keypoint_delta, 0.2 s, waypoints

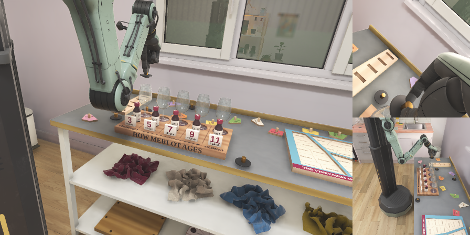R -118 188 997, 0 100 1, 16 0 99, 1, tips 19 43 148, 22 73 150, 8 54 76, -13 51 67. Base. Camera 436, 3 38 93, 100 -8 0

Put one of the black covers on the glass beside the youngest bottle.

R499515501502499503501499494t501510497i501489497m500499501r500499501 B500500500
